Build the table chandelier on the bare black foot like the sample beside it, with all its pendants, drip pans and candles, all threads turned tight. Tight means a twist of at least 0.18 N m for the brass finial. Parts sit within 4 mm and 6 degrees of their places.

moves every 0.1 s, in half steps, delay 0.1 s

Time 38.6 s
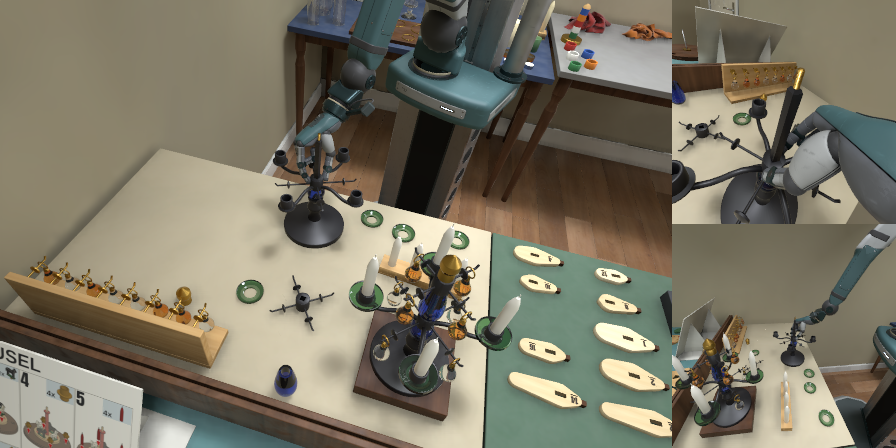C547 R504659431512588454403500476014t518526624i517563626m506545562e551535493

hold
Rt509535486
hold
hold
R498498499502498501500
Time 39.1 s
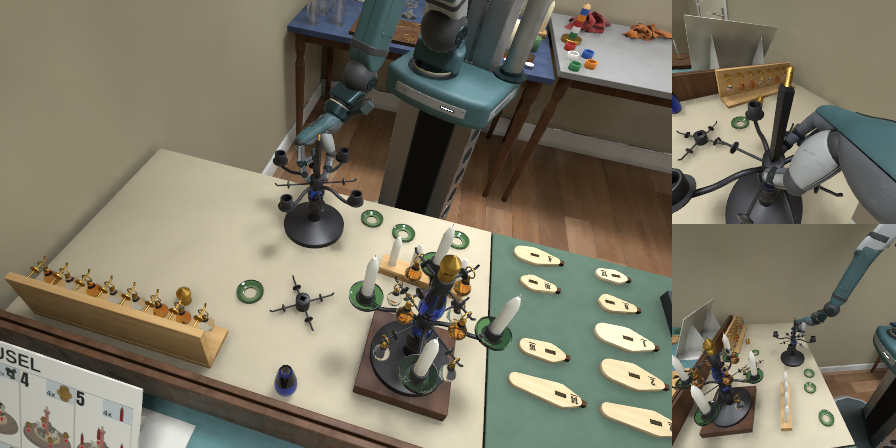C547 R504659431511586450402501479013t518526624i517564626m506545562e551535493

R498496499508494502500
R499496497510490503500
R498496496511488504500
R498496496514488504500
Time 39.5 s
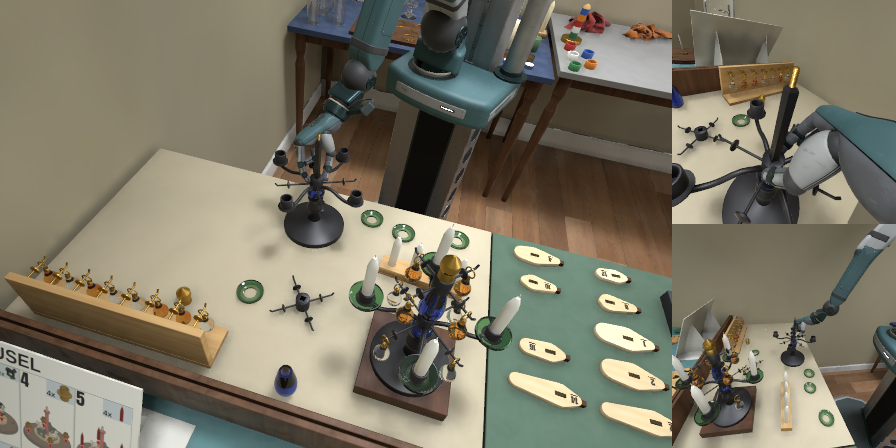C547 R504659431512589455403499474014t519526624i517564626m506545562e552535494

R498496496514488504500
R500496496511488504500
R500496496510488503500
R500496496508490502500
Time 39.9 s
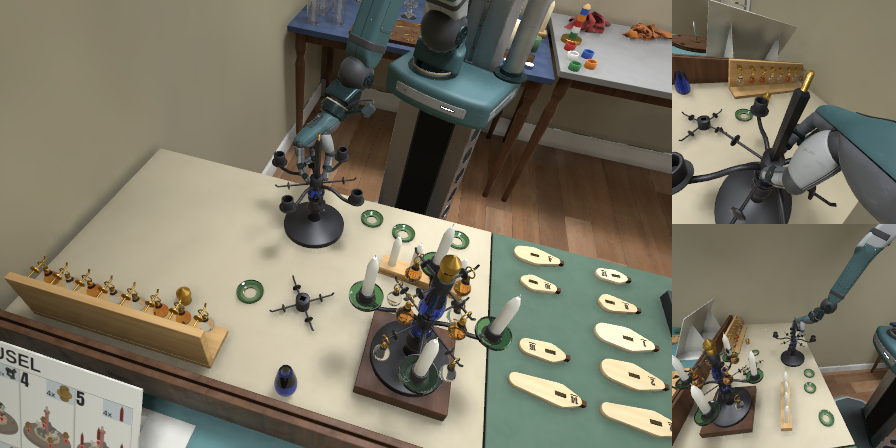C547 R503659431512593464406499465014t521526624i517563625m506545562e552535494

R499496497506494501500
hold
hold
hold
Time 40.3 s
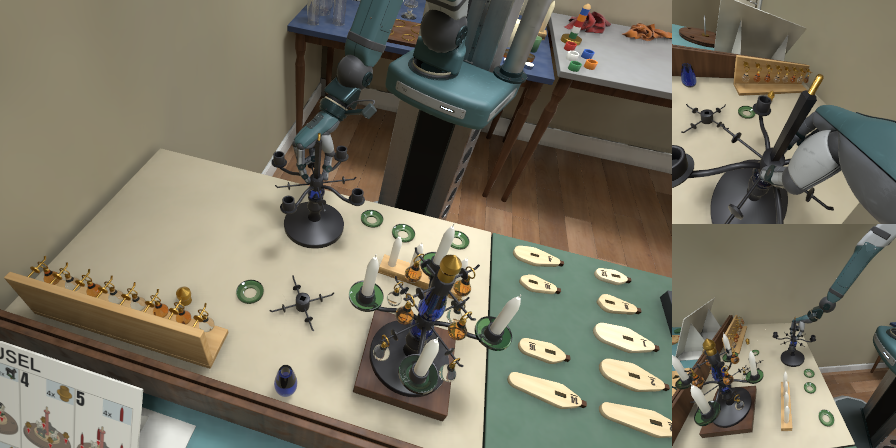C547 R503659431513594468408500462014t521526624i517563625m506545562e552534494

R499496497503498499500
R500496496504494500500
R500496496504494500500
R499496497504496500500
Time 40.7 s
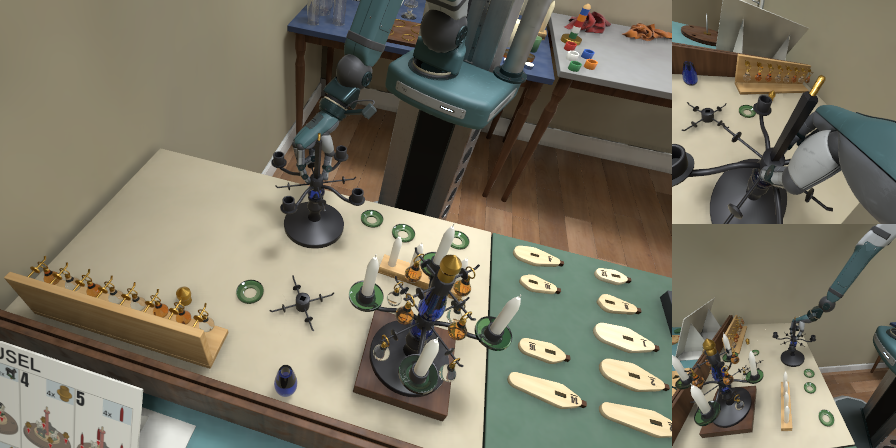C547 R503659430513595471409500459013t521526624i517563625m506545562e553534494

hold
R501498498502498501500
hold
hold
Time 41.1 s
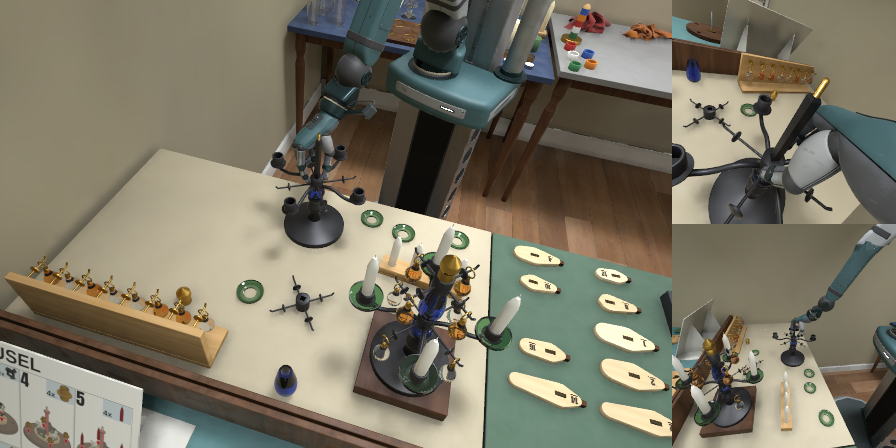C547 R503659430513595473410500457013t521526624i517564625m506545562e553534494

R500498500
hold
hold
hold
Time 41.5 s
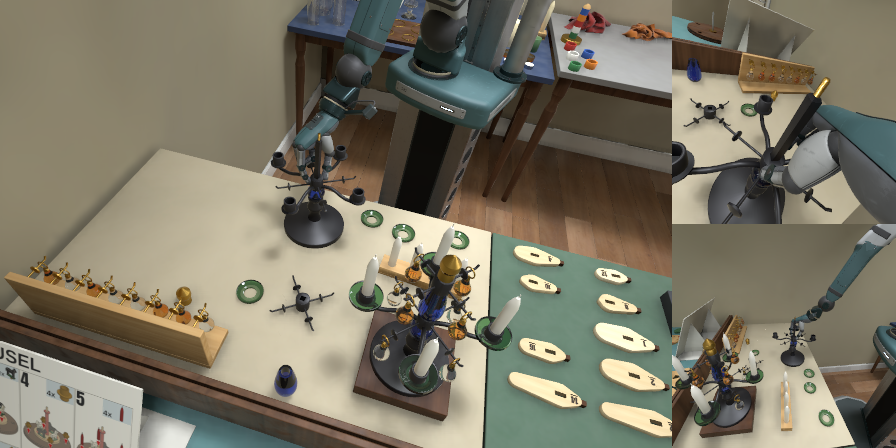C547 R503659431513595473410500457013t522526624i517564625m506545562e553534494

R501500498500500500500t504530489i503475490
Rt501513497i500489497
Rt500499500i499500500
Rt501497500i498502500
Rt501496500i500504500
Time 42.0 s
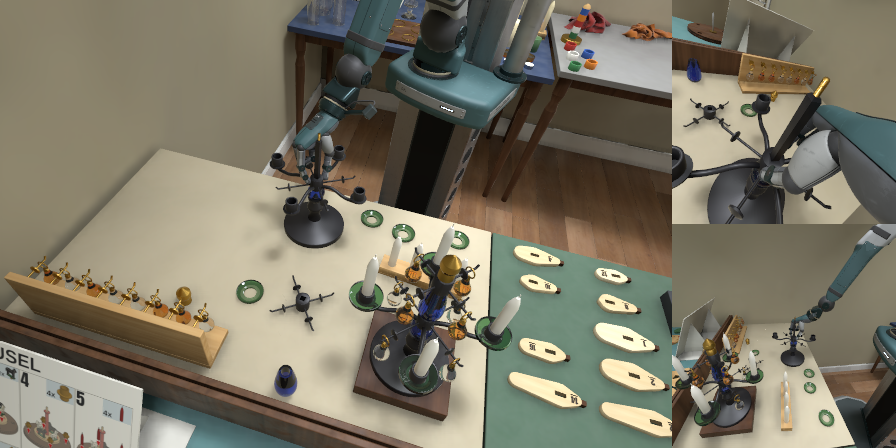C547 R503659430513595473410499457017t521524625i517566626m506545562e553534494

Rt498492499i499511499m500499504
Rt496494500i498510499m500498507
Rt495497500i498506500m500498507
Rt496500500m500499507
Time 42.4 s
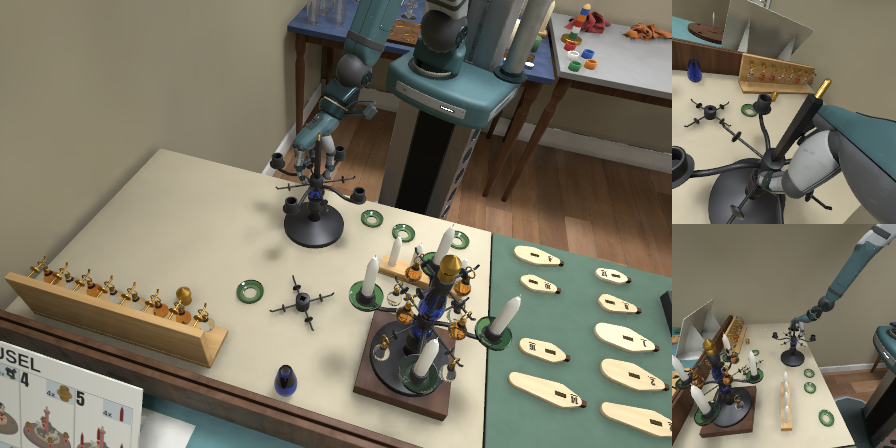C547 R503659430513595473410500457027t519517624i516575625m506544567e553534494

Rm500500505
Rt498501500
hold
Rm500500501
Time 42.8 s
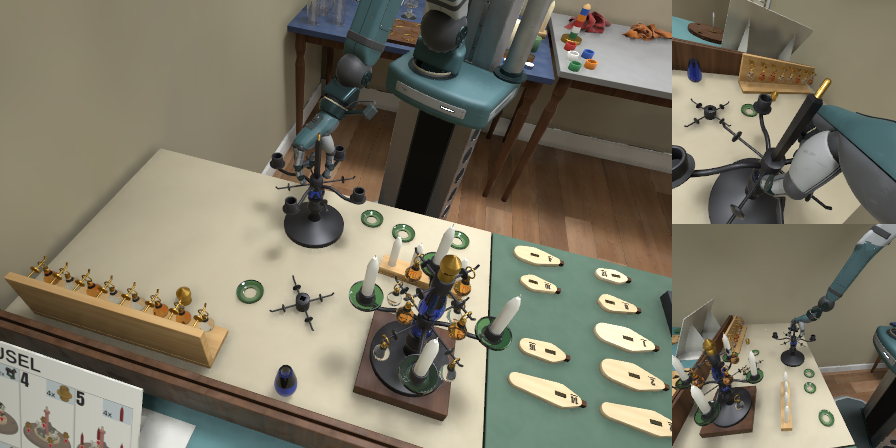C547 R503659430513595473410500457026t515518624i515576626m506543574e553534494

R499498502t500497500i500503499
R496474507500502500500t500493500i499507499
R491442516501504498500
R489412515508498498500i500504500
R489394507517490498500
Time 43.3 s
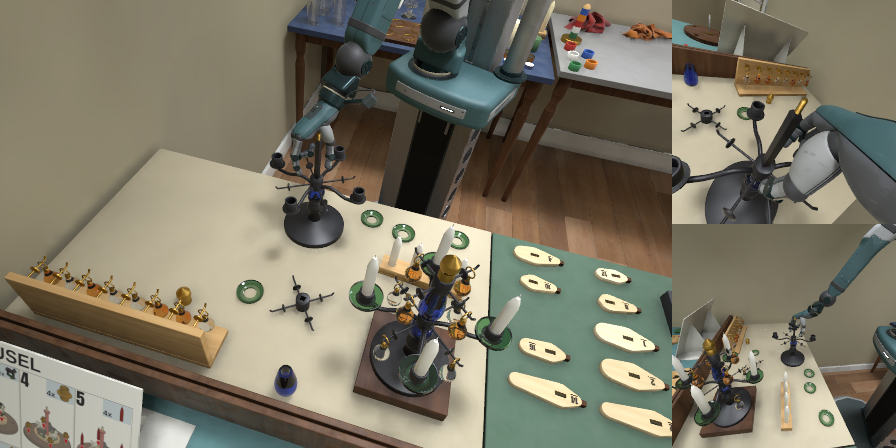C547 R502648433513596475409501458036t515512624i515582625m506543574e559530501

R497390489516484500500
R513396473510480503500
R536426458494482510500
R552462445478486515500
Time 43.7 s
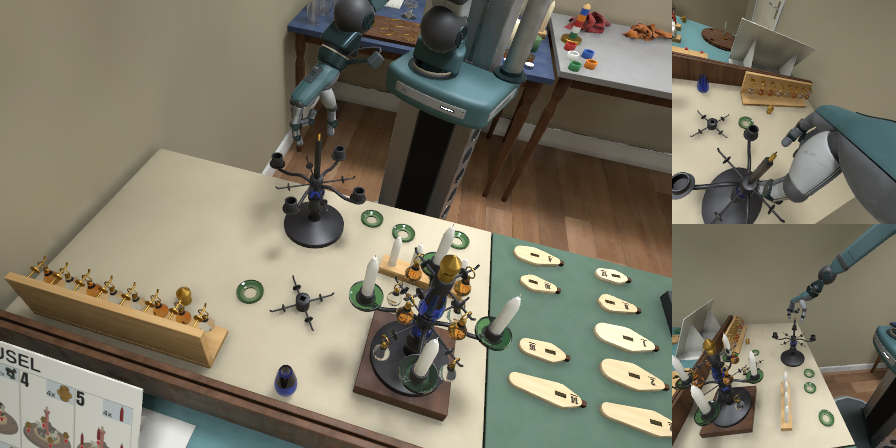C547 R504628428512598482415501447036t515511624i515583625m506543574e568526510

R563496439469490514500
R567516439464492511500
R573532438463492504500
R577538434465492501500
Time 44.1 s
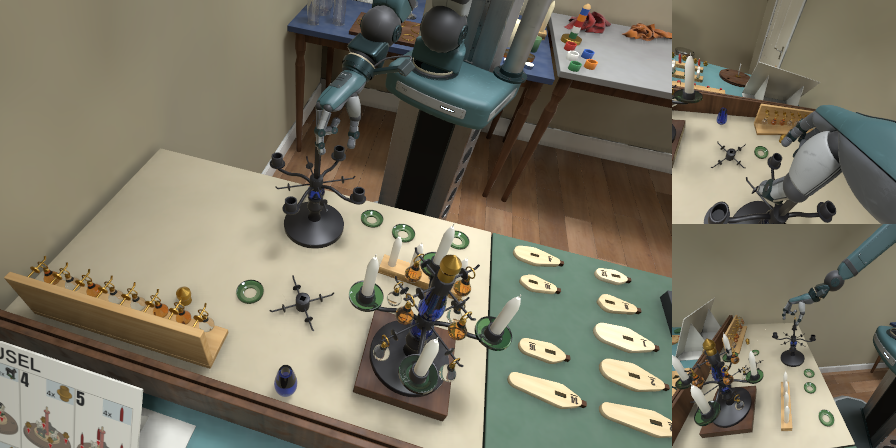C547 R517629415506591460419481444036t515511624i515583625m506543574e570526508

R580544433475490495500
R583546432485488489500
R584548431498488483500
R583550432511488481500
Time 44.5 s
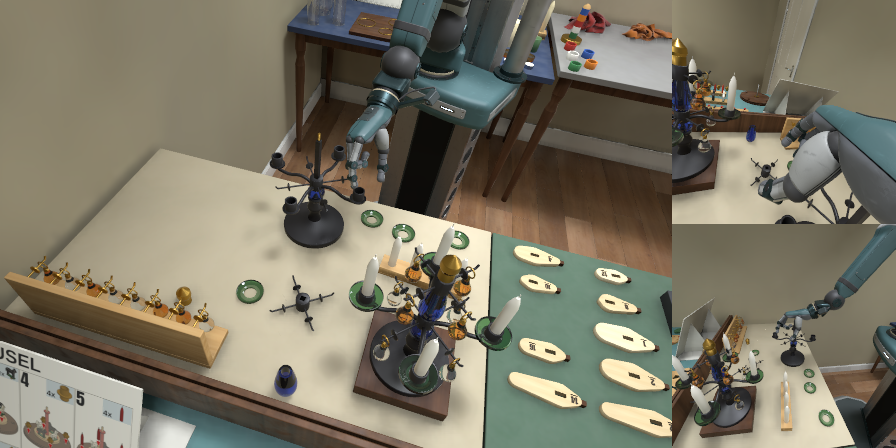C547 R533638401516585451423479440036t515511624i515583625m506543574e567530495

R575546442520488481500
R565538452521490484500
R541522468515494490500
R519508488
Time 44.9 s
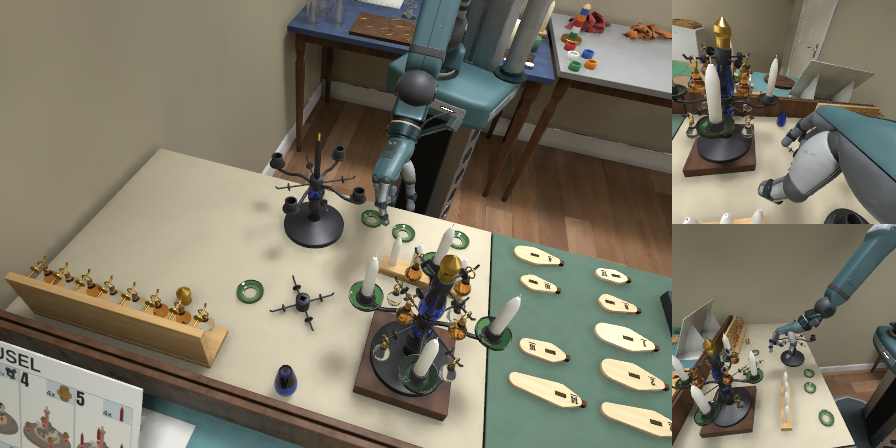C547 R546646391528589463426496433036t515511624i515583625m506543574e568534485

hold
hold
R500500500
B506500493
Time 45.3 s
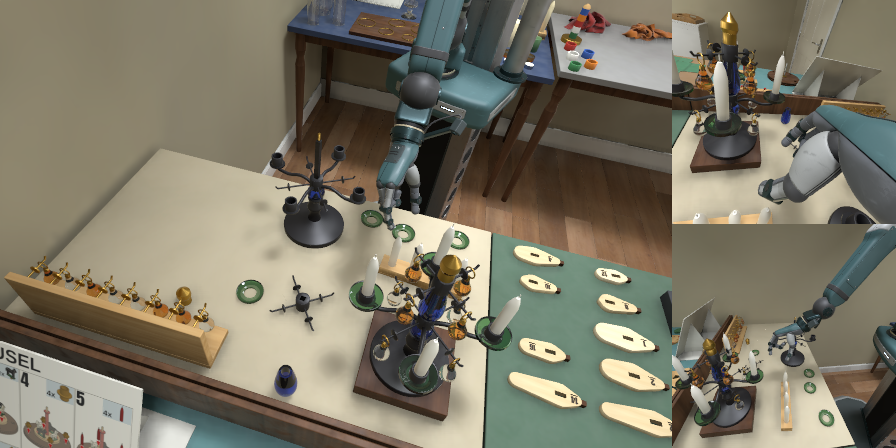C547 R547646391529589464426497433036t515511624i515583625m506543574e568534485

B519500477
R497502498 B536499458
R493504496 B548498443
R495504497 B555497435
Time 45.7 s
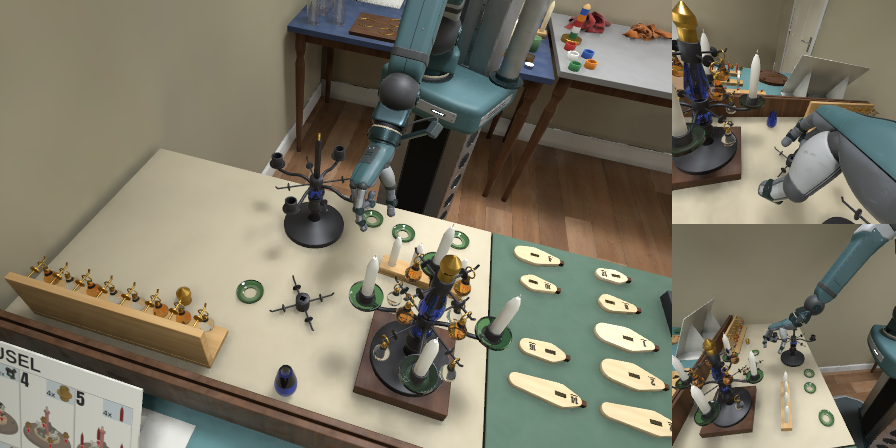C547 R524646387524589461419496441036t515511624i515583625m506543574e554534478

B557497434
R499498502 B553497439
B544498449
B530499465
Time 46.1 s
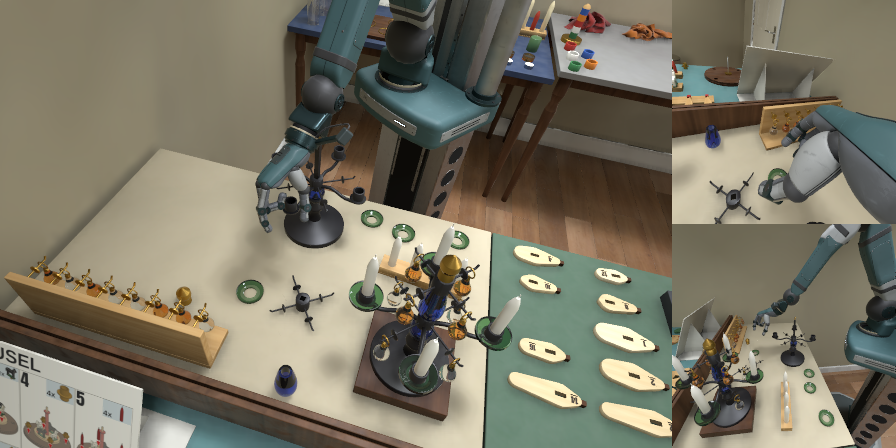C547 R483647384517589457410497457036t515511624i515583625m506543574e530534469

R505498503 B514499484
R506498501500500500500
hold
hold
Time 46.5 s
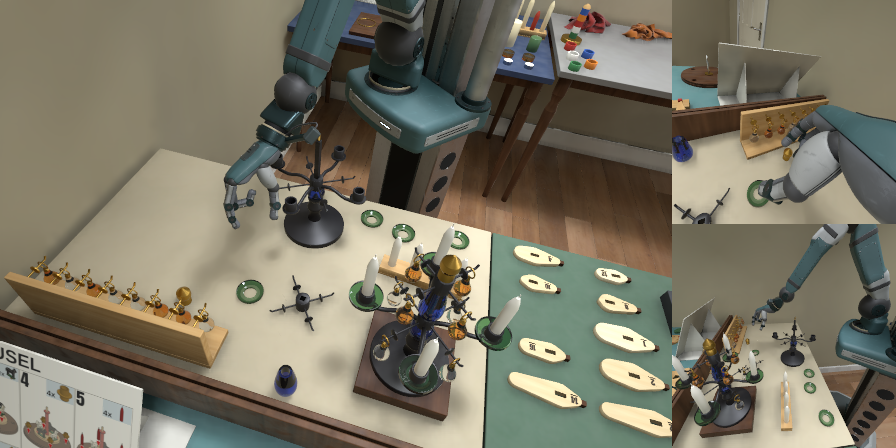C547 R477646385516589457409497459036t515511624i515583625m506543574e526534468

hold
R500500500
hold
hold
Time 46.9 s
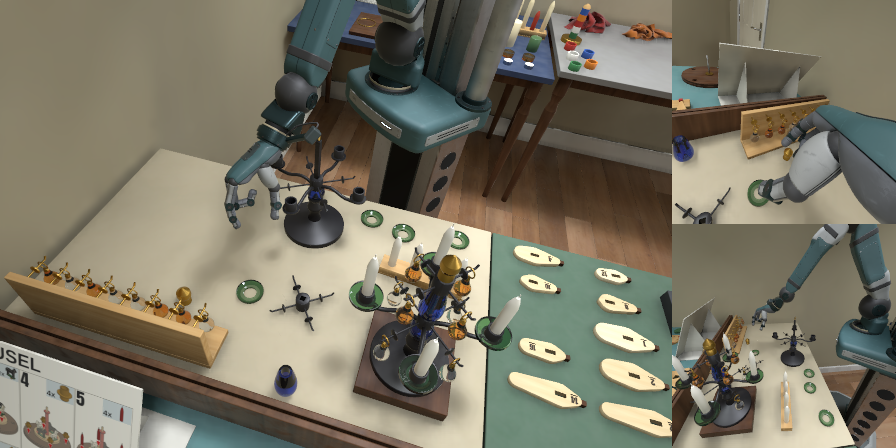C547 R477646385516589457409497459036t515511624i515583625m506543574e526534468

hold
R502520476494502499500
R507542448487504495500
R511556425482504492500
R516556417480504491500
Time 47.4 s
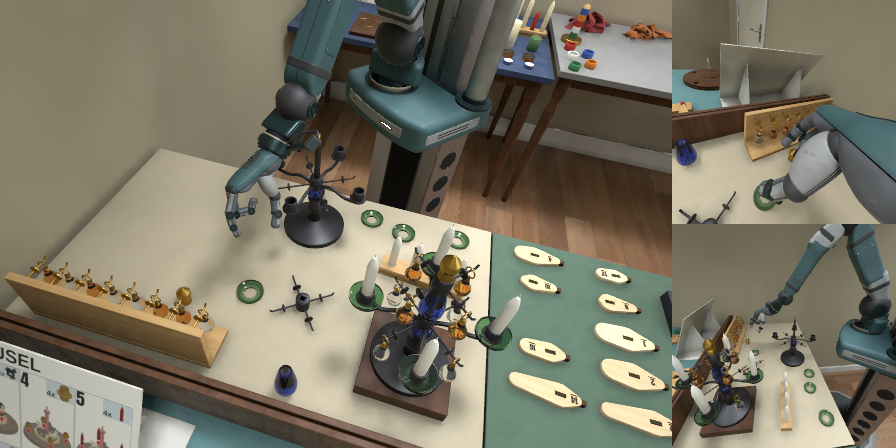C547 R478652378518586452408497461036t515511624i515583625m506543574e522540459

R522554413481504489500
R524554410483502490500
R526558411483502490500
R527564416480502491500
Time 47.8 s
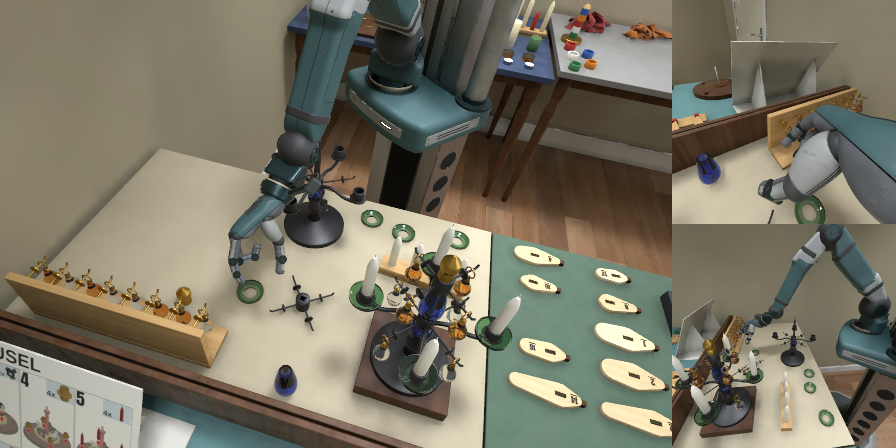C547 R483665357523576440407499463036t515511624i515583625m506543574e519553444

R528566424480502491500
R527564428482500492500
R522554441485500494500
R517540459489500496500
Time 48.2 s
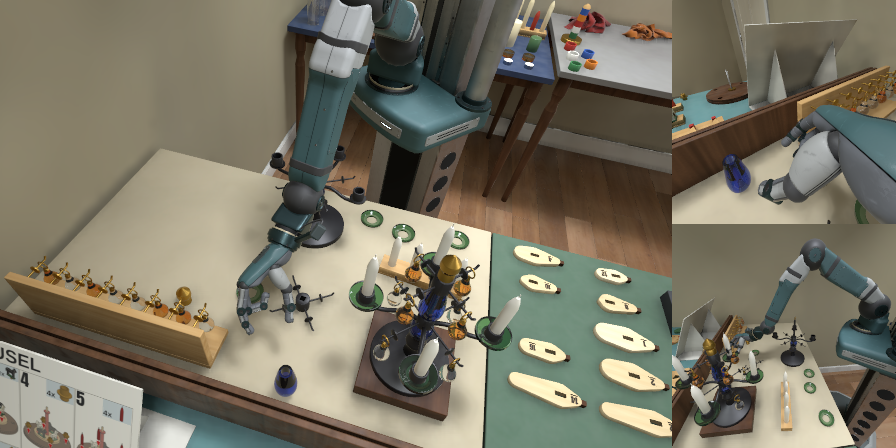C547 R488676343527568432407500464036t515511624i515583625m506543574e519569432

R510520478
R504506493497500498500
hold
hold
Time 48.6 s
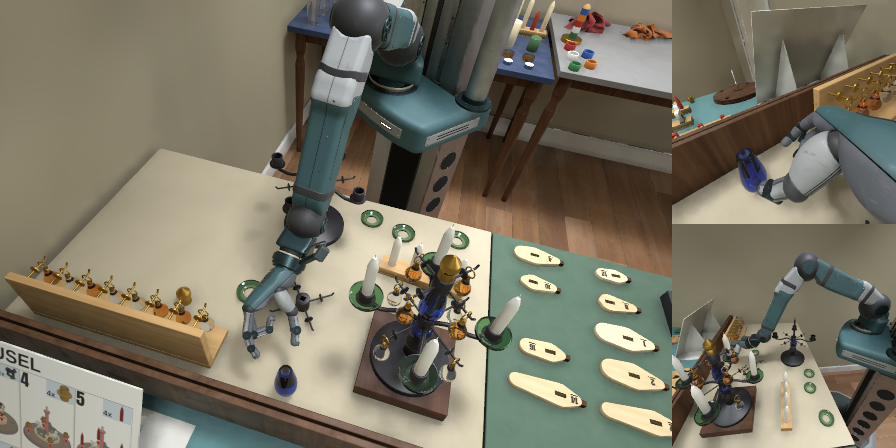C547 R490680339528564429407500464036t515511624i515583625m506543574e519573430

R505514484500498500500
R513530466500496500500
R519540455500494500500
R519540455500494500500
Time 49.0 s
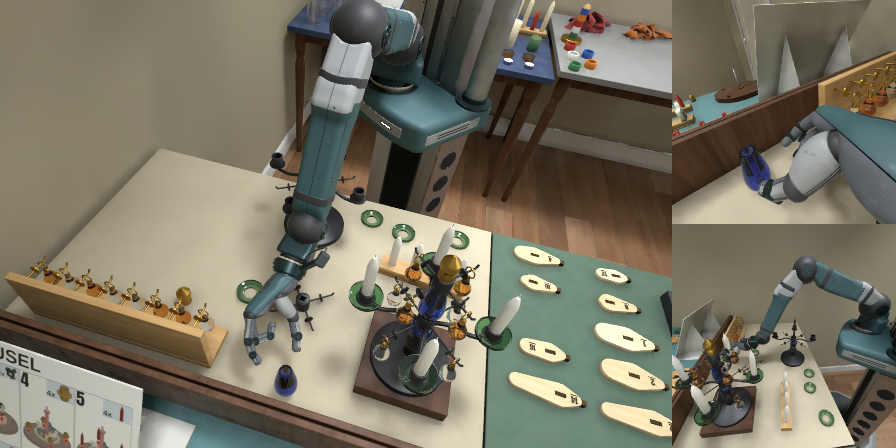C547 R491684334529564429407500462036t515511624i515583625m506543574e520579427

R515532465
R509522475500496500500
R504512489
hold
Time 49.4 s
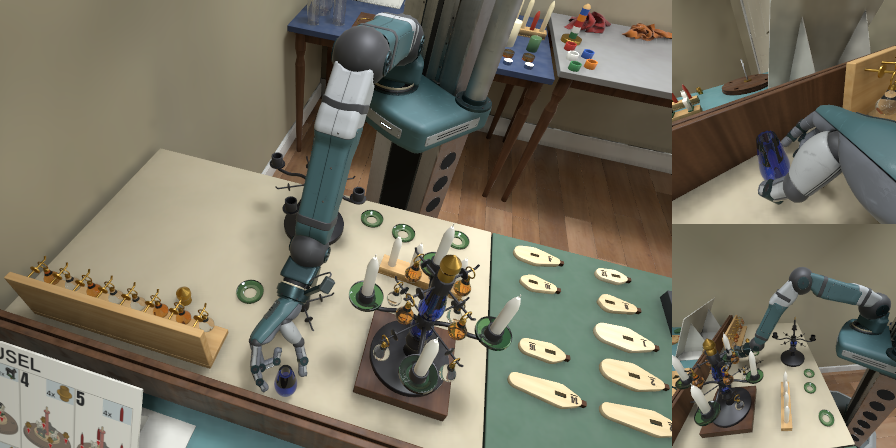C547 R494690327531565430409500459036t515511624i515583625m506543574e521586424

hold
hold
Rt500506500i500495500
hold
Ri500495500
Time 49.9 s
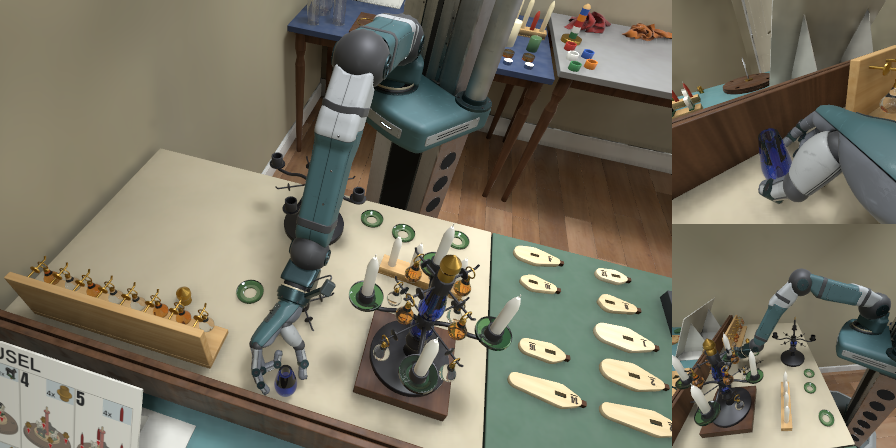C547 R494691327531565430409500459031t515515624i515579625m506543574e521586424

R500498500500500500500t500504500i500495500
Rt500503500i500495500
R500500500t500504500i500496500
Rt500504500i500496500
